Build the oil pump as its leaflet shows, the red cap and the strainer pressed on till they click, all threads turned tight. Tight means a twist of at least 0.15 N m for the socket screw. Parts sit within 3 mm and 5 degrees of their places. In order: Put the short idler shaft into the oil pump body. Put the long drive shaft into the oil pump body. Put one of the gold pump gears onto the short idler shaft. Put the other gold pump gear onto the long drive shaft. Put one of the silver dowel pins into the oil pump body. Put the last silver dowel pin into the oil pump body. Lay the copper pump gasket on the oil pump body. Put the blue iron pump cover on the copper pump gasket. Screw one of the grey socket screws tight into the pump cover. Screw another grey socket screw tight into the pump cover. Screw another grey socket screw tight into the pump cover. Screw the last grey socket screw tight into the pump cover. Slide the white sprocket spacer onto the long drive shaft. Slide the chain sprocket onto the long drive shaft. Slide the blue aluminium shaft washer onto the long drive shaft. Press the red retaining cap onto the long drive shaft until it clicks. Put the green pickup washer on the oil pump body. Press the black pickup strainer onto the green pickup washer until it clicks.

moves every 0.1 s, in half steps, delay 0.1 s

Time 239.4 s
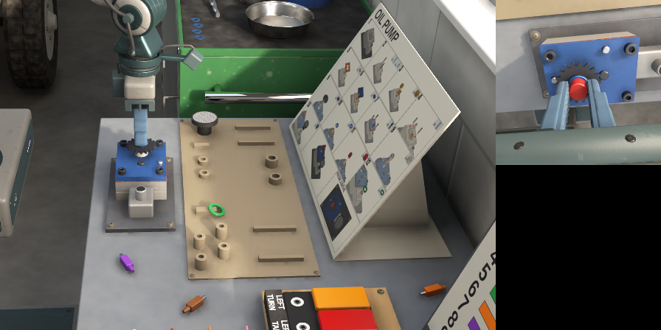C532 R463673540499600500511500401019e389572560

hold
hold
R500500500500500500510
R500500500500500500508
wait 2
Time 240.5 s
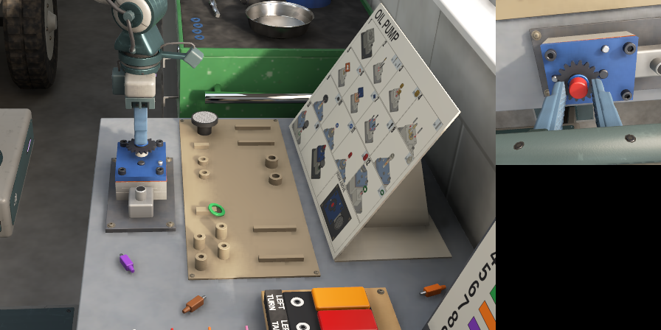C532 R463671540499600500511500401027e389571560

R505484496501502502504
R526494482501506508500
R547498466501510515511
R577502447504514522500
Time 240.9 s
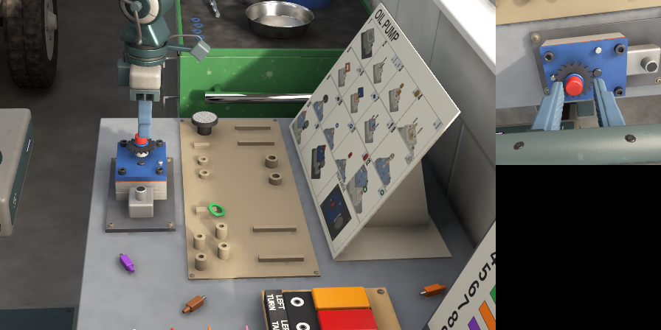C532 R466668537495600500508501400039e390572560

R598506436503518527505
R608522428501520532500
R605542431499520532500
R588568442499518526500
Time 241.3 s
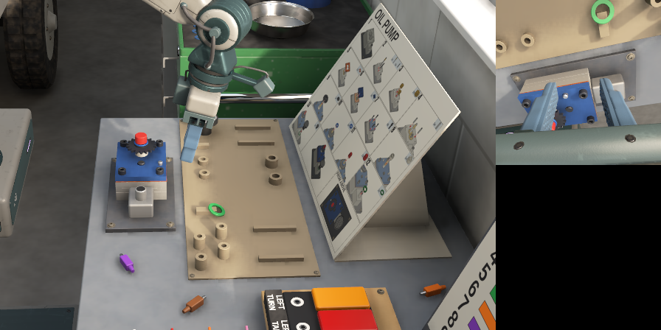C532 R487670524475597503495502400044e417583548

R565582456498512518500
R536568475499506509500
R514546491499502503500
R502522499
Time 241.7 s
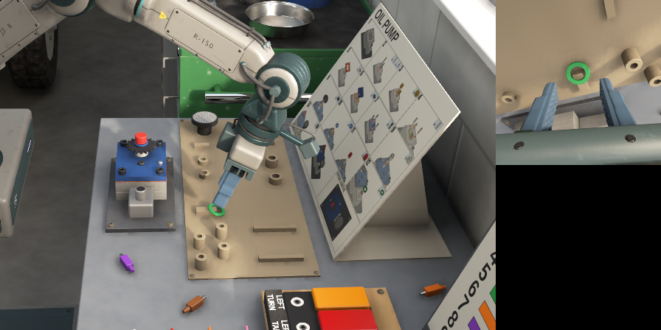C532 R499685516464593505487500401044e440603540

hold
hold
hold
R494512502501492502500
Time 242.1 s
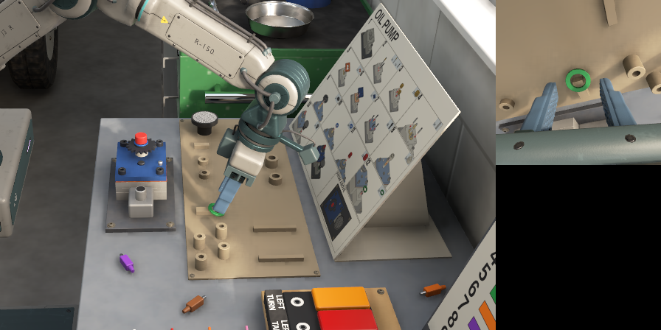C532 R499687516464593505487500401044e441604540

R491526503501486502493e501502496
R491528503501488502500e500502494
R494518500
R496510499
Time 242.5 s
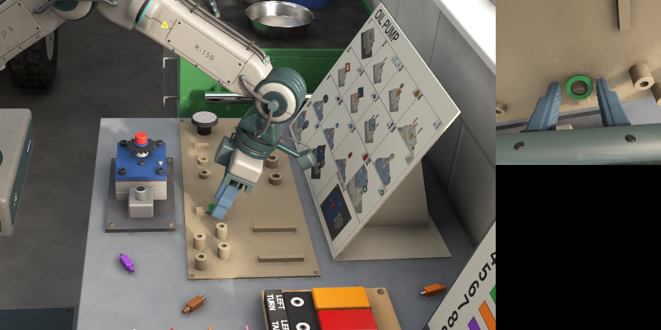C532 R497691517463593502494500400037e441604540

hold
hold
R500500500500500500463
R500500500
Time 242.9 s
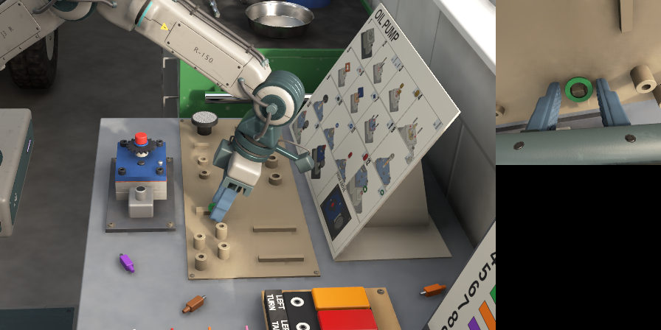C532 R497692517463593502494500400037e441604539

hold
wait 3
R500484500
R500468500
R498446501
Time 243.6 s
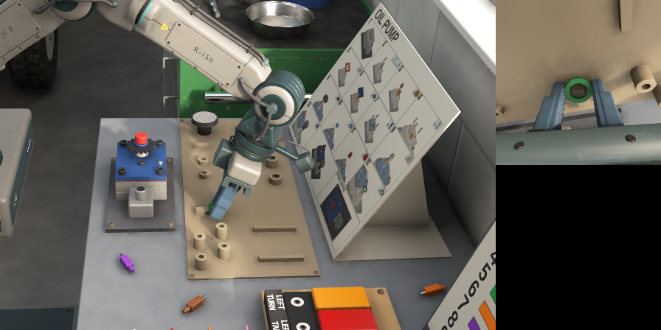C532 R497691516463593502494500400029e440604539

R494436500497504499500
R478446497495512493500
R456470496491522486500
R430488493488538477500
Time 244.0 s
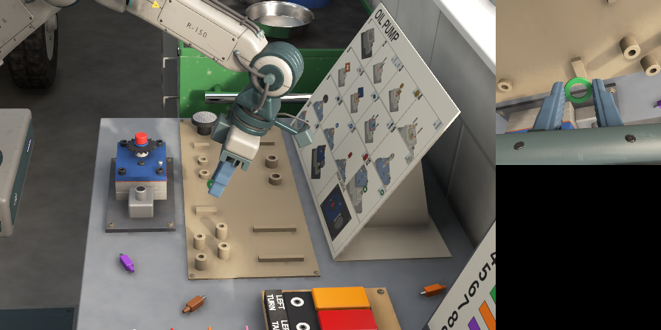C532 R495680516465594502491499400029e436598541

R413494493485550469500
R404498492488556466500
R406498491491554467500
R425500492493542475500
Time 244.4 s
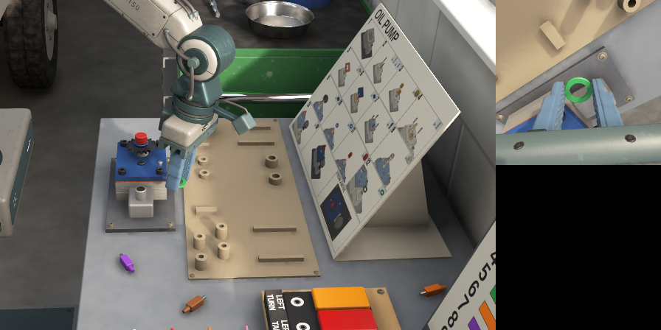C532 R478678515485599501458495409029e414582547

R448500497497530484500
R476504498499516492500
R491504499
hold
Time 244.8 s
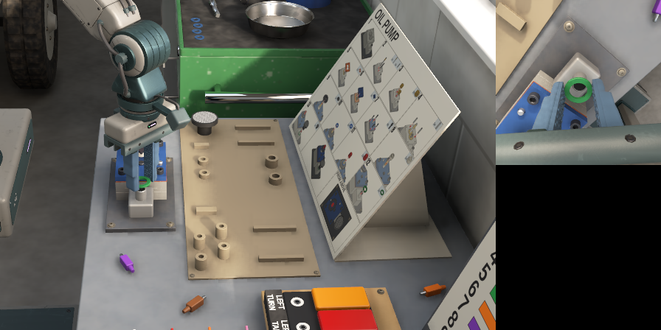C532 R466678514500600500437500422029e400575552

hold
hold
R500506500
R500512500499500503500
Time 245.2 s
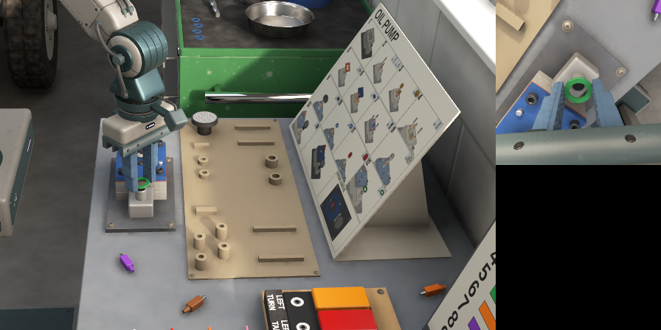C532 R466679513500600500437500422029e400575552

R500514500
R500512500
R500514500
R500518500
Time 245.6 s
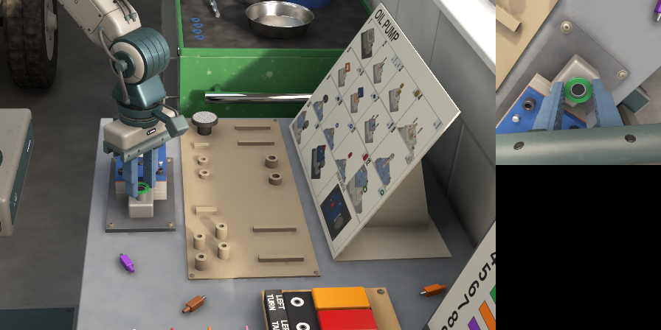C532 R466681513499600499437499422029e402576551

R500520500
R500516500
hold
hold
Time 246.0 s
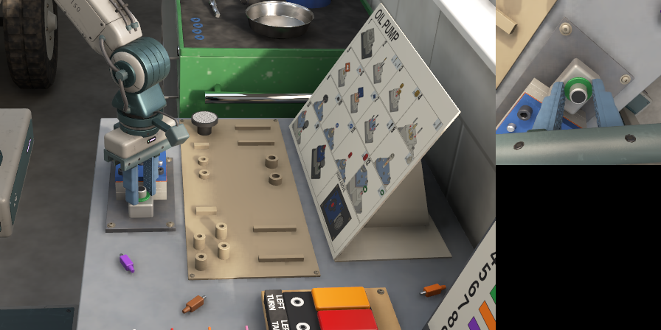C532 R466685513499600499437499422029e403576550

hold
R500500500500500500510
R500500500500500500508
hold
hold
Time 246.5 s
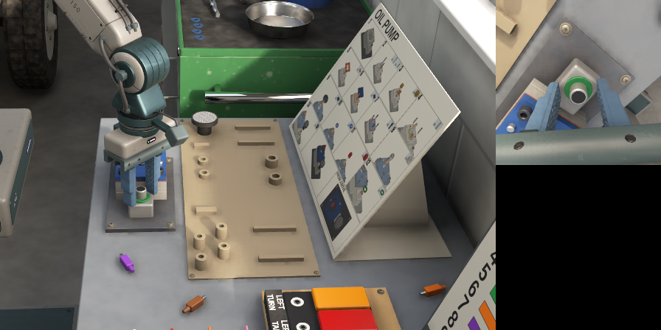C532 R466685513499600499437499422037e403576550

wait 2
R500484500
R500468500
R500456500
R498454501
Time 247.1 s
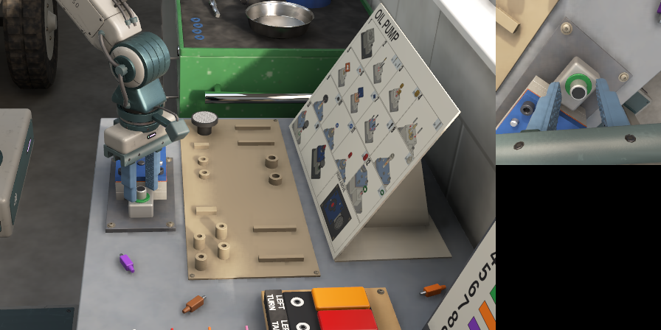C532 R466682513499600499437499422037e402576551

R500468500
R501488504500498500503
R506500517500494500500
R513500536500488500507
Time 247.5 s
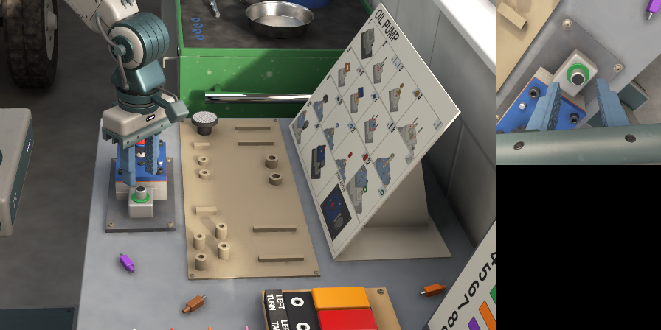C532 R466675514499600499438499422040e399575552

R522500569500478500500
R531500593500470500507
R534500609500466500500
R538500614502464499507
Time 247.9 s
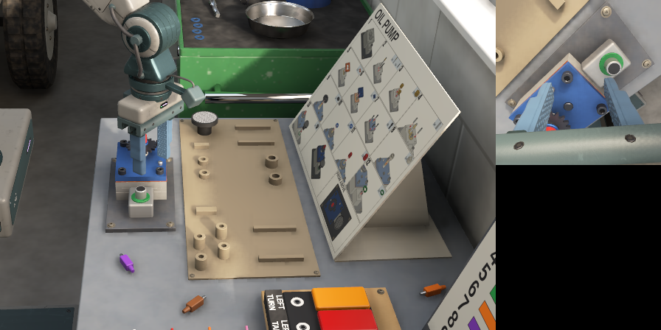C532 R470675527499600499450499413054e399574556

R539502616502462499500
R539500616500462500505
R536500614500464500500
R536500614502464499500
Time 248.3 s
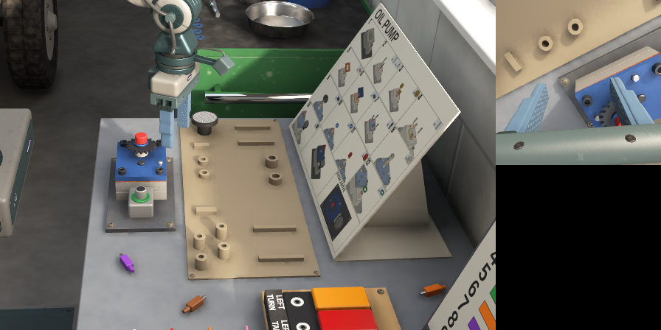C532 R478675551499600499475499403066e401574560

R537500612502464499500
R535502606502464499500
R529506587502472499500
R519510561500480500500
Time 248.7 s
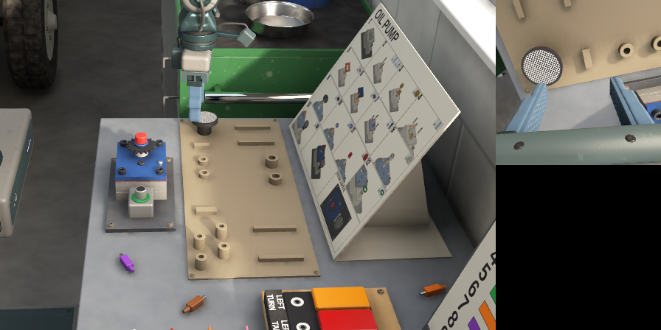C532 R485676575500600499501499400066e408576565

R509518533500490500500
R504524511
hold
R499506498
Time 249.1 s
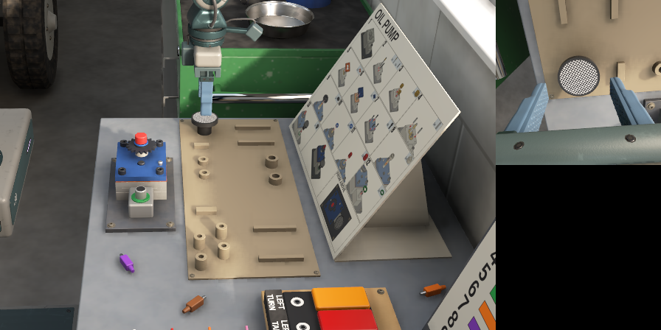C532 R488679583499600499511500401066e412578566

R500500500
hold
hold
hold
R500510500
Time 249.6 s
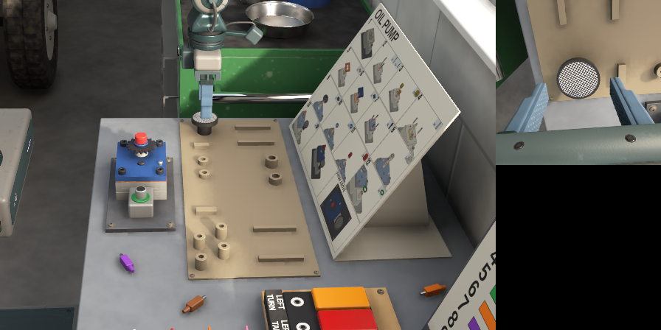C532 R488680583500600500511500401066e413579566

R500522500500500500494
R500528500
R500528500
R500522500
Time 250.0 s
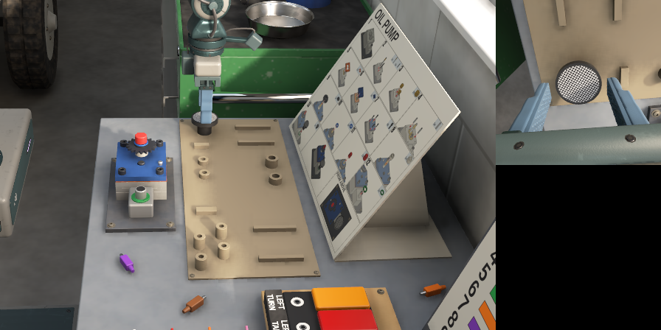C532 R488684583500600500511500401060e414579566

R502516499
hold
hold
R500500500500500500460
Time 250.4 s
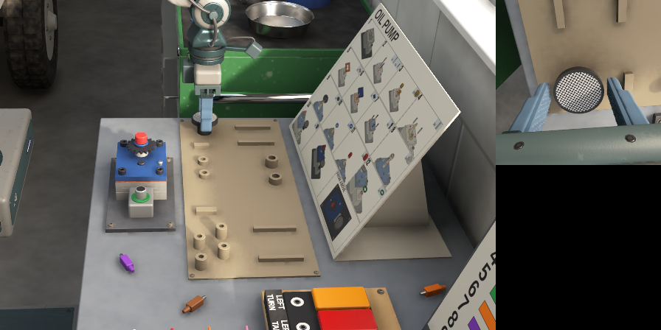C532 R488687583500600500511500401060e416580567

R500500500500500500460
R500500500500500500460
R500500500500500500490
R499500498500500500490
R499500498500500500490
hold
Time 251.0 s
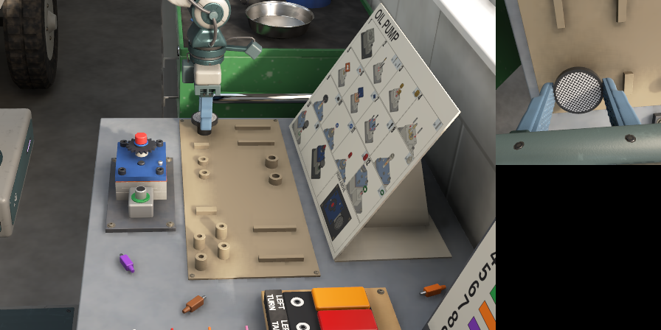C532 R488687583499600500511500401050e416580567

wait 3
R500484500
R500466500
R498442501
R496426495
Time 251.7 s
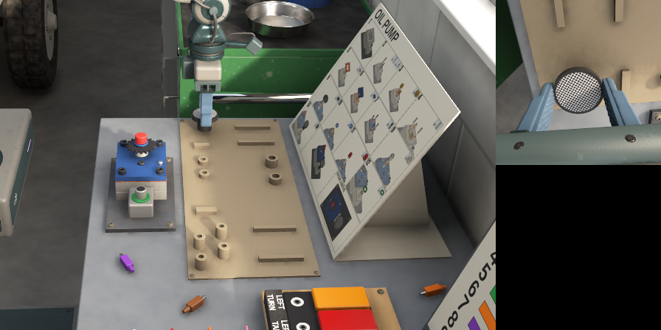C532 R488684583500600500511500401050e414579566

R492422477
R483434453
R475460424
R468482403
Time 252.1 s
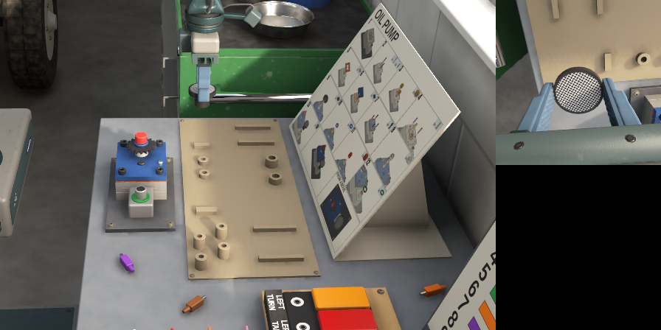C532 R486669578500600500511500401050e406576565

R466496391
R464500387
R464502387
R464500387
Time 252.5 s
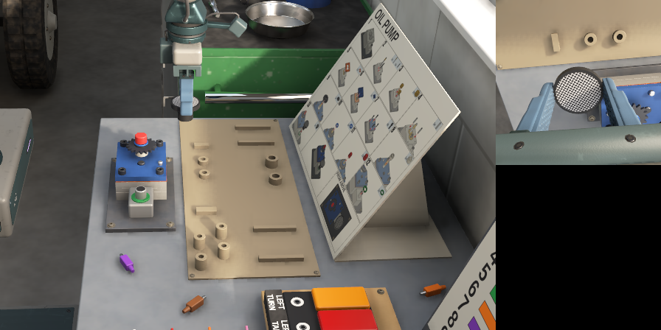C532 R479667556500600500511500401050e399574561

R463500388
R463500388
R463500390
R466502398
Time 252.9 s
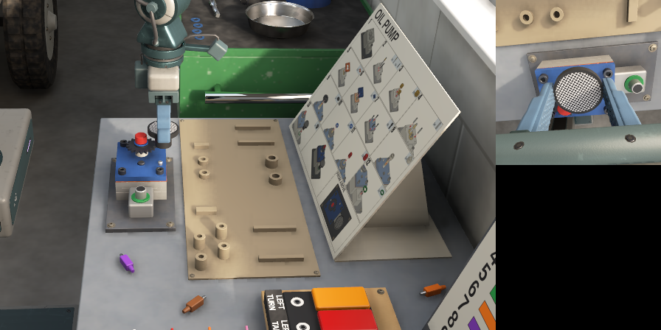C532 R472667532500600500511500401050e395573557

R473510418
R482520443
R492528471
R499526490
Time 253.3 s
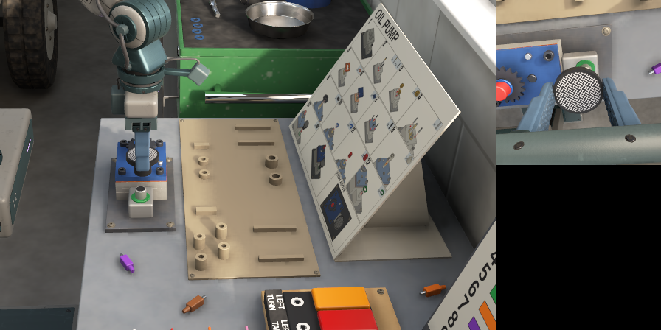C532 R466669515499600500511500401050e396574553

R500516500
hold
hold
R500500500
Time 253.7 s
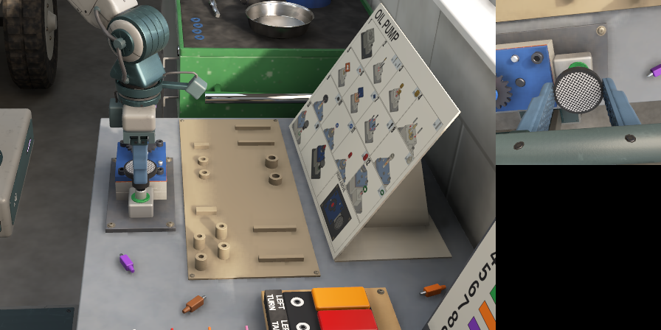C532 R466673514499600500510500401050e398574552

Re497500492
R500506500
R497510499
R500512500
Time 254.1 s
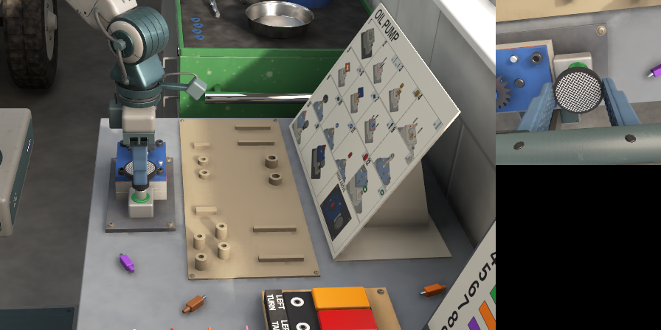C532 R466673513500600500510500401050e397574551

R500510500
R500512500
R500514500
R500514500
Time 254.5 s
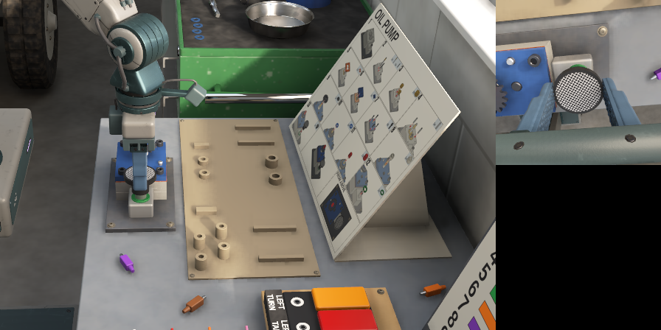C532 R466676513500600500510500401050e398575551

R500512500
R500512500
R500516500
R500518500
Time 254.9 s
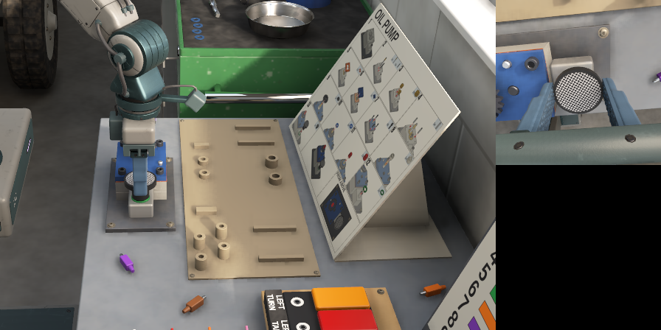C532 R466678513500600500510500401050e399575550

R500524500
hold
hold
R500514500
R500506500
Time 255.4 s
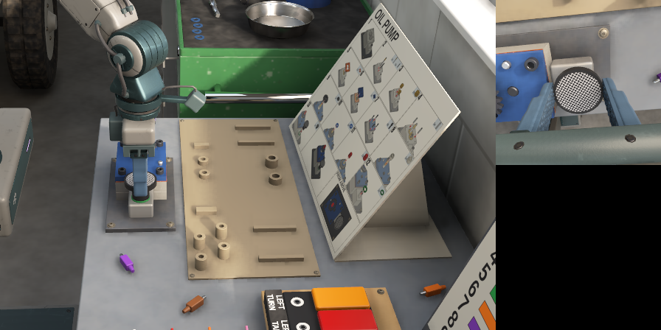C532 R466678513500600500510500401050e400575550

R500498500
R500494500
R500492500
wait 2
R500496500
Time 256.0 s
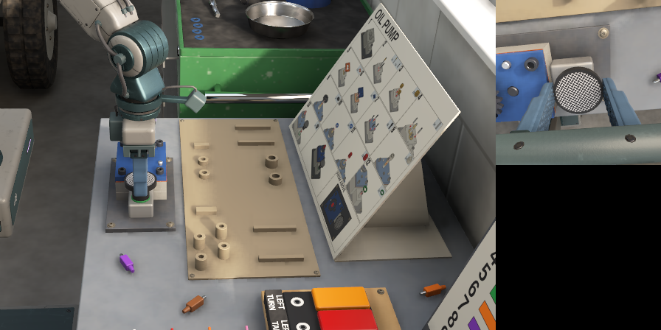C532 R466678513500600500510500401050e399575550

R500498500
R500500500
R500500500501500502510
R500500500501500502509
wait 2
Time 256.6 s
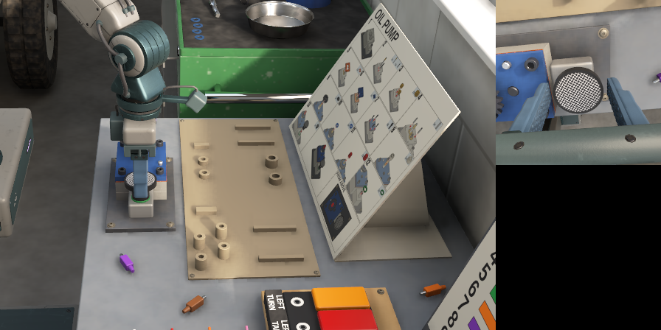C532 R466678513499600500510500401059e400575550

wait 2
R499488498
R501472497500500500528
R502452499
R500436500500500500540
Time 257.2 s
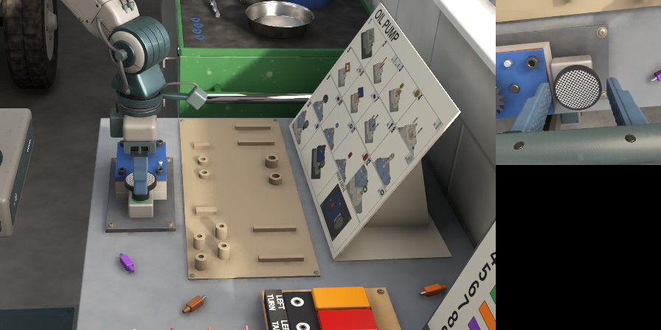C532 R466676513499600500511500401064e399575550

R498424501500500500523
R500418500
R500418500
R500424500
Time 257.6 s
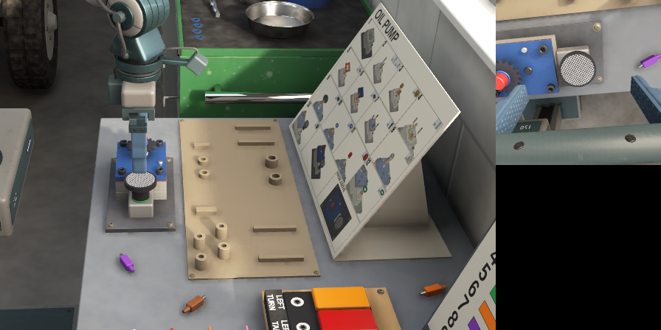C532 R466660513499600500510500401110e394573554

R498436501
R500452500
R500468500
R500482500
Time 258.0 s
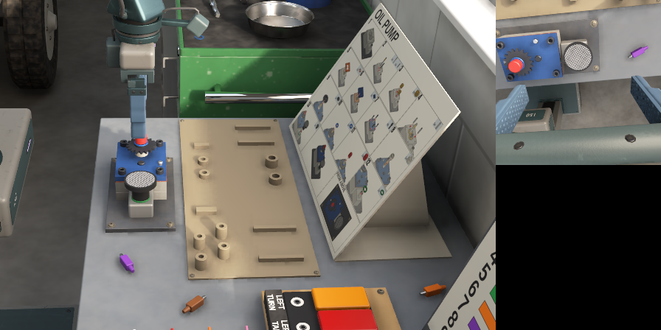C532 R466647513499600500510500401110e391572555

R500492500
hold
hold
hold
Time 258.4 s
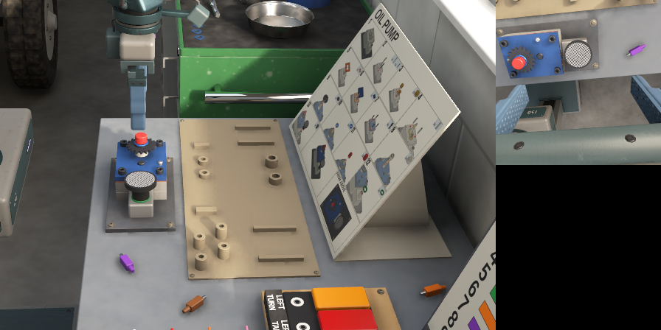C532 R466644513499600500510500401110e391572555

hold
hold
hold
hold
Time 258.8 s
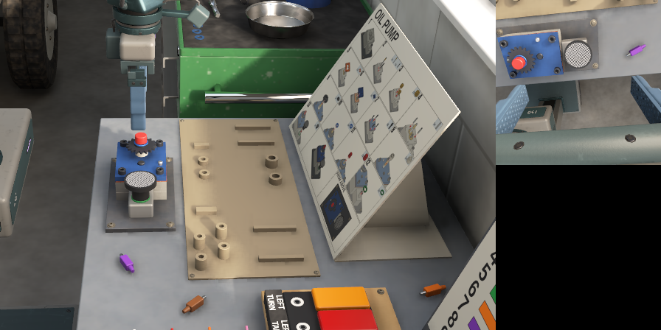C532 R466644513499600500510500401110e391572555

hold
hold
hold
hold
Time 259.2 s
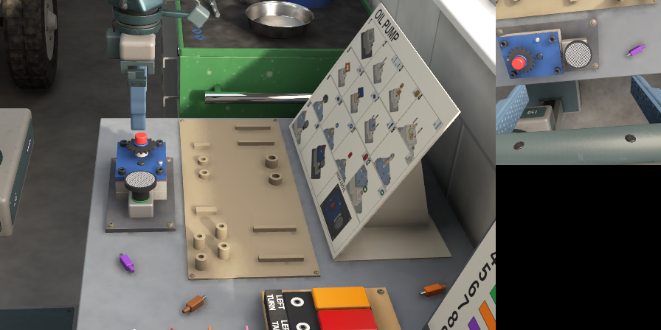C532 R466644513499600500510500401110e391572555

done
